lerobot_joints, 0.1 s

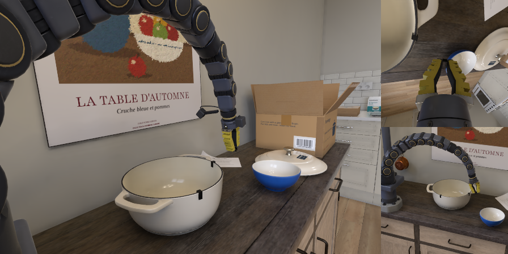R joints -37 18 20 14 -25 16 -79, 554 122 166, 29 7 -96, 96 5 29, 4. Camera 51 -200 327, 70 70 -17, 70 -71 -6
{"j1.pos": -36.9, "j2.pos": 18.1, "j3.pos": 19.7, "j4.pos": 14.1, "j5.pos": -24.7, "j6.pos": 15.7, "j7.pos": -78.8, "grip.pos": 5}

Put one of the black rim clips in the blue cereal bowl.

{"j1.pos": -36.9, "j2.pos": 21.0, "j3.pos": 20.7, "j4.pos": 10.2, "j5.pos": -16.1, "j6.pos": 16.7, "j7.pos": -83.8, "grip.pos": 1}
